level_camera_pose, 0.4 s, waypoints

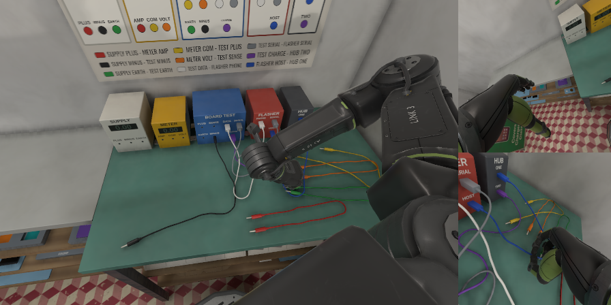R 156 553 366, -4 98 20, 98 0 22, 0, tips 19 37 106, 22 50 108, 6 45 63, -10 42 56, -22 42 51. L -436 317 35, 0 100 0, 49 0 -87, 96, tips 15 12 123, 21 -106 124, 4 -106 125, -13 -107 122, -28 -104 102. Base. Head -29 49. Camera 576, 0 76 65, 100 0 0
R539638341496598520598500522000t500500500i500500500m500500500r500500500l500500500 L391579259500600500549500413096t500500500i500500500m500500500r500500500l500500500 B500500500 E500500

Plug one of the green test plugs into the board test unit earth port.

R532635344499598521600500504000t499506497i499494496r500501500
